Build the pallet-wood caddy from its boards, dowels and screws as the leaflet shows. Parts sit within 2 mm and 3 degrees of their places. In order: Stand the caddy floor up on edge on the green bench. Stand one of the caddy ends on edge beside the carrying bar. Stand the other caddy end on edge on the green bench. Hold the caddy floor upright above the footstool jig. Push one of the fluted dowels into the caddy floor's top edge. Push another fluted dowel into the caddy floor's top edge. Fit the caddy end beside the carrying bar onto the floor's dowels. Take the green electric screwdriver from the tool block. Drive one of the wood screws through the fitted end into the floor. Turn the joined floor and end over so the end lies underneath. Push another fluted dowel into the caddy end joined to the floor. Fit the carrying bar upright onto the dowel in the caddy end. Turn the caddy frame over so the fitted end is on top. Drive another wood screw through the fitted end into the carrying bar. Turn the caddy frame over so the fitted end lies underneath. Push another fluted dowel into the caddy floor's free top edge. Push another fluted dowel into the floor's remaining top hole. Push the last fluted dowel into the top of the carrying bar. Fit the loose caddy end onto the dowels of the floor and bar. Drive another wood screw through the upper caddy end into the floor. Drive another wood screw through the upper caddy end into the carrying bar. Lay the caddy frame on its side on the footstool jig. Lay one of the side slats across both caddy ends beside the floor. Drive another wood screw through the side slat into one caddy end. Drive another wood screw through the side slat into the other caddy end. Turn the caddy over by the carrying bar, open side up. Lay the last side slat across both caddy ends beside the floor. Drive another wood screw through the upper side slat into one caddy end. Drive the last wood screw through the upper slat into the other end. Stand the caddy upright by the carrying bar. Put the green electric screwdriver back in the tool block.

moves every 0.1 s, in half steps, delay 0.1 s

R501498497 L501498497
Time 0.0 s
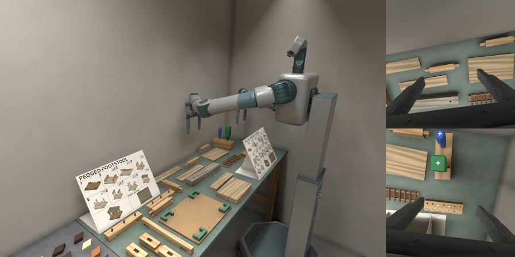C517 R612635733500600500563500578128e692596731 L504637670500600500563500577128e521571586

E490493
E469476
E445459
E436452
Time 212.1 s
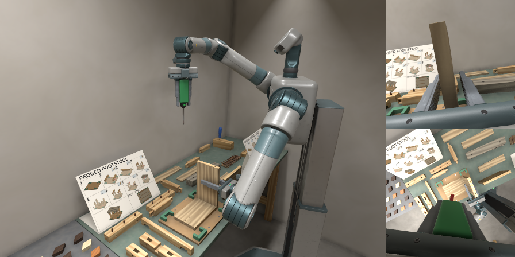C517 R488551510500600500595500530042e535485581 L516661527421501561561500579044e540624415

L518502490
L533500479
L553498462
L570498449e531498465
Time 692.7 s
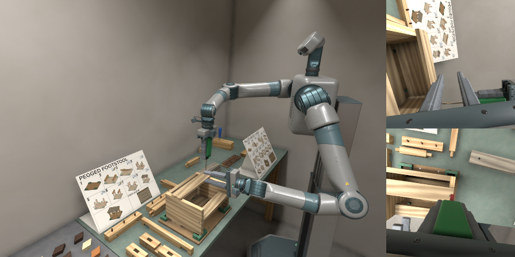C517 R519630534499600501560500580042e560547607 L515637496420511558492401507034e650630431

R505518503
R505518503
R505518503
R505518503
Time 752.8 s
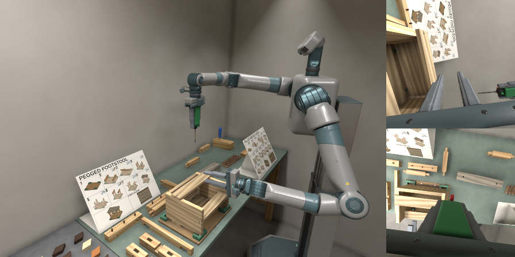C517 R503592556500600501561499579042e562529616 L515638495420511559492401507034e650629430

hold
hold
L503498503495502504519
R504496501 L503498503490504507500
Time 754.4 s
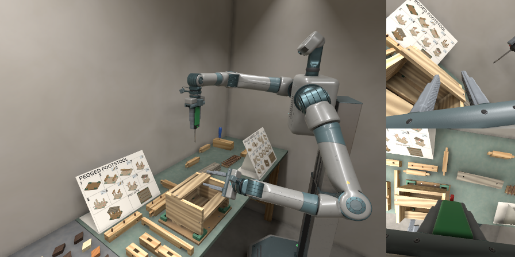C517 R503592556500600501561499579042e562529616 L516640496429521567531423556053e644623420

L515508500464514520500
L514508498464514520500
L516508497462514521500
L518508498462514519500
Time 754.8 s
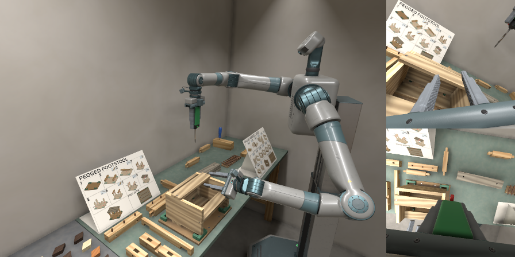C517 R503592556500600501561499579042e562529616 L518642496432527568544441568053e643620416

L520508498462516519500
L520510496462516519500
L521510493462516519500
L522510495462516519500
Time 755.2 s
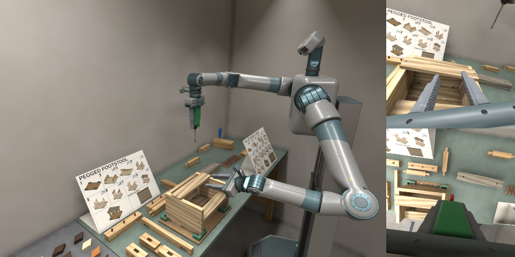C517 R503592556500600501561499579042e562529616 L521644495435535567557464574053e641615411

L523510495462516519500
L523512495462516519500e498486488
L523512493462516519500e498486488
L522512491464516518500e498484486
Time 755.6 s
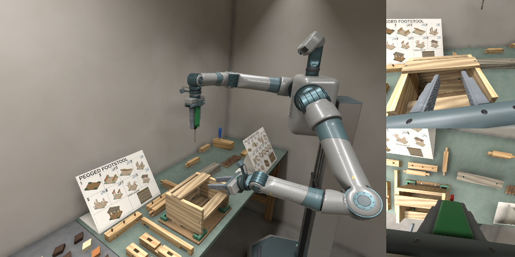C517 R503592556500600501561499579042e562529616 L525647494437543564567488574053e641612408

L524512490464518518500e495482485
L524512490463518516500e495482485
L524514490463518516500
L522512491464518518500
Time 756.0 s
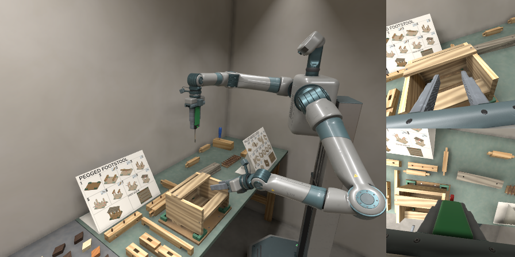C517 R503592556501600501561499579042e562529616 L528649492438551560574511566053e642609406

L524514490464520518500
L524514488466520517500
L524514488466520519500
L522514489466520519500
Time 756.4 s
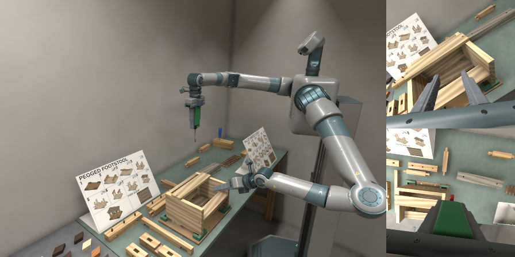C517 R503592556500600501561499579042e562529616 L532652490440557556579532553053e642605403

L521514487467522521500
L519514488467522521500
L519516488467522521500
L519516488469522521500
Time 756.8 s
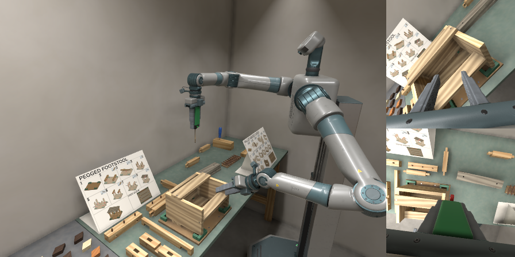C517 R503592556500600501561499579042e562529616 L535655487439560552579551534053e642601400

L517516486469524522500
L515514487472524524500
L513516487472524524500
L513516487474522525500
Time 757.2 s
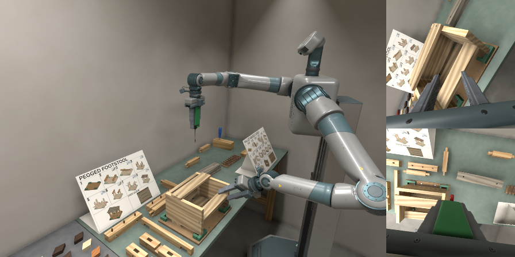C517 R503592556500600501561499579042e562529616 L538658485438561550575565512053e642597398

L510516486474522525500
L510516486477522526500
L508516487476524529500
L506516487476524529500
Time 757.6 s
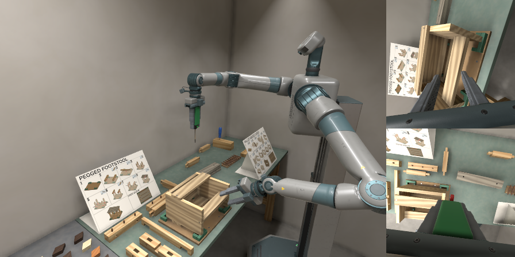C517 R503592556500600501561499579042e562529616 L539662482435558549562578489053e643594396

L504518486478522528500
L499520492480520528500
L488524502485516524500
L475528514488510516500
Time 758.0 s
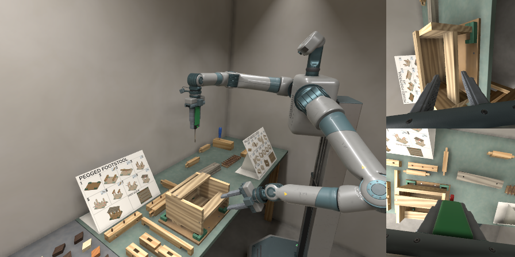C517 R503592556500600501561499579042e562529616 L539666480432554550546584472053e644595397

L471524520494506508500
L475520521
hold
L496502508
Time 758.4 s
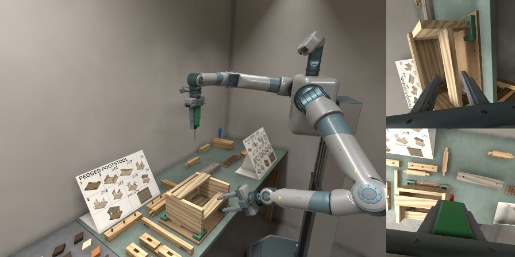C517 R503593556500600501561499579042e562529616 L534669483432553551542585469053e641600399

hold
hold
hold
hold
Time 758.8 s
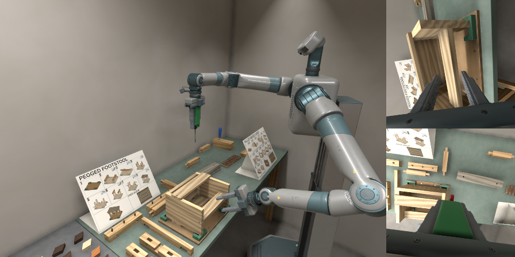C517 R503592556500600501561499579042e562529616 L534670484432553551542585469053e640600399

hold
L503498503
hold
hold
L503496503
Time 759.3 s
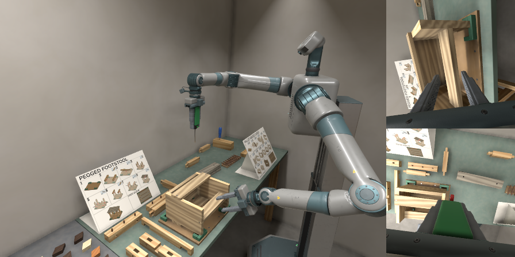C517 R503593556501600501561499579042e562529616 L534670484432553551542585469053e640600399

hold
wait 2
L497502505
L489508510
L475520521501500502500
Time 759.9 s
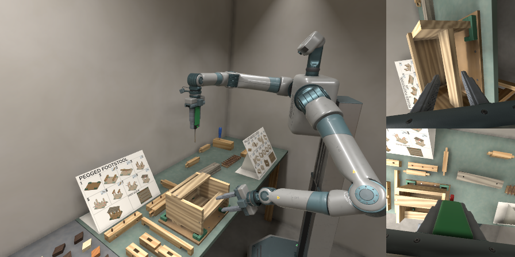C517 R503592556500600501561499579042e562529616 L533670485432553551542585469053e639601400

L464530526
L456534533
L454534534
L458532532
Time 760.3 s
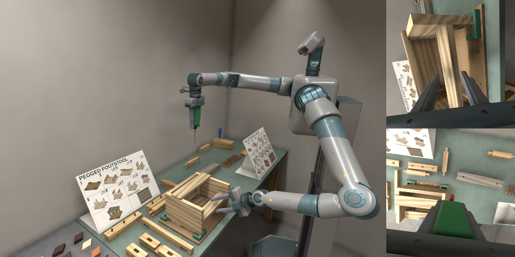C517 R503592556500600501561499579042e562529616 L525676490431552551542586469053e632608405

L463526529
L472514524e473528526
L478502518e481520519
L485488513e484510509
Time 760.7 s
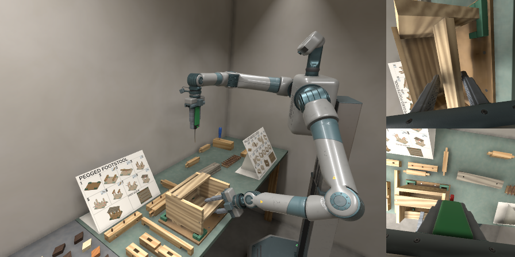C517 R503593556500600501561499579042e562529616 L520680494432552551542586469053e628613409

L487476513e479498500
L484458516e475494495
L479446519e469490495
L478442522e467490494
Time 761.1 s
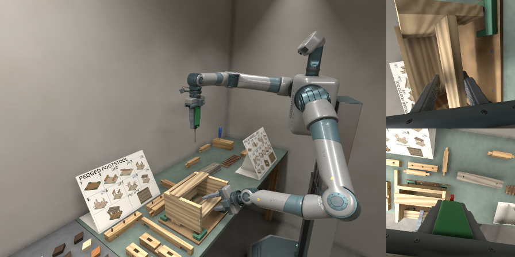C517 R503592555500600501561499579042e562529616 L517676495432552551542585469053e625614410

L474440523e461488496
L470440524e458490499
L469444527e454494502
L467448528e453496505
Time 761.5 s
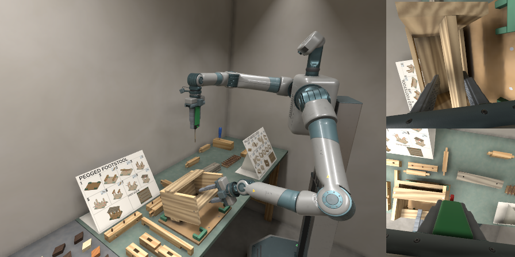C517 R503592556500600501561499579042e562529616 L511666500432552551542585469053e619612409

L469454527500500500460e454496507
L476462523500500500460e462496506
L484472516501500502460e472498505
L494484508500500500479e484498501
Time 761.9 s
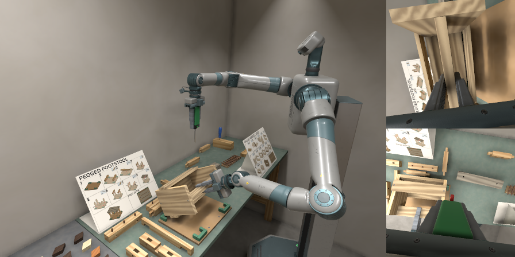C517 R503592556501600501561499579042e562529616 L506659504431551551541586470019e613612410

Le487498500
hold
hold
hold
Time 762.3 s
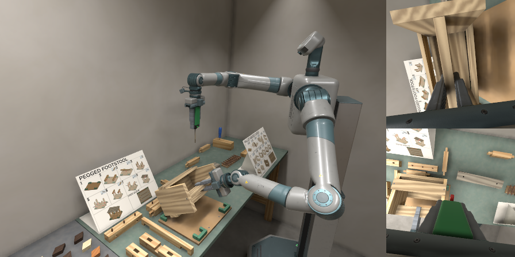C517 R503592556500600501561499579042e562529616 L506658504431551552541586470018e613612410

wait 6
L507492502
L507482502497498497500
L506464500493500492500
L504448501490500489500
